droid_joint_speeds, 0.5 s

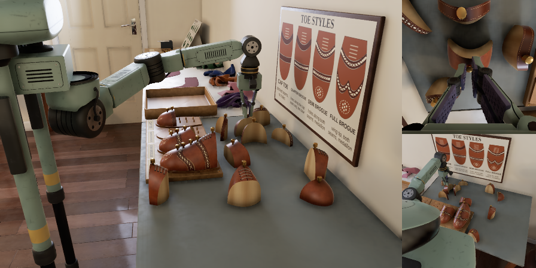R joints -55 99 83 67 84 99 89, 813 217 887, 0 0 -100, -97 23 0, 9. Torso joints 593. Base. Camera 309 -907 1312, 25 89 -39, 96 -28 -1

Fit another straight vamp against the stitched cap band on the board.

[0.12, 0.29, -0.12, -0.33, -0.13, 0.27, 0.10, 1.00, 0.000, 0.000, 0.000, 0.000]
